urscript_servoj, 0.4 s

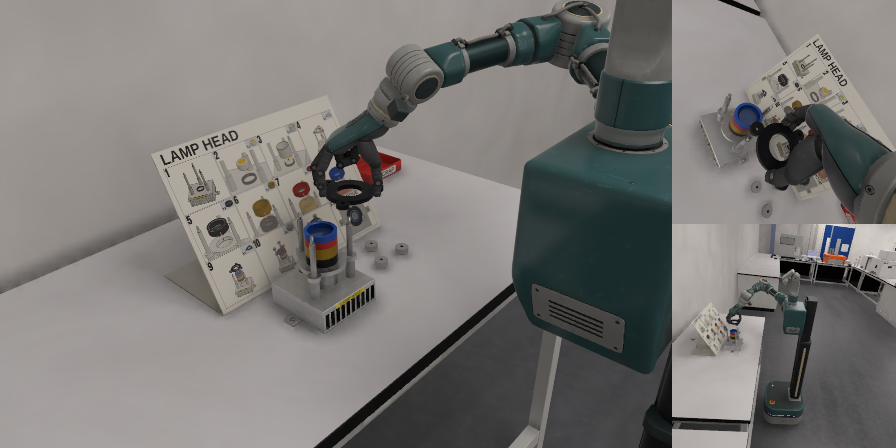R joints 112 46 -103 120 79 -56 45, 494 -26 192, 0 1 -100, 82 58 1, 76, tips 15 1 124, 24 92 125, 6 93 125, -10 41 57, -22 41 51. Torso joints 642. Base. Camera -158 661 643, 62 -62 -48, -72 -69 -4
servoj([1.9504, 0.7977, -1.8029, 2.0906, 1.3758, -0.9754, 0.7919])
rq_move(53)
set_thumb([0.015, 0.001, 0.124])
set_index([0.024, 0.092, 0.125])
set_middle([0.006, 0.093, 0.125])
set_ring([-0.010, 0.041, 0.057])
set_little([-0.022, 0.041, 0.051])
set_torso([0.642])
set_base([0.000, 0.000, 0.0000])

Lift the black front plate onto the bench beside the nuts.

servoj([1.8751, 1.0227, -1.8849, 2.1080, 1.3358, -0.8711, 0.5797])
rq_move(92)
set_thumb([0.016, 0.024, 0.124])
set_index([0.023, 0.081, 0.126])
set_middle([0.006, 0.082, 0.124])
set_ring([-0.010, 0.042, 0.056])
set_little([-0.021, 0.041, 0.051])
set_base([0.000, 0.000, 0.0002])
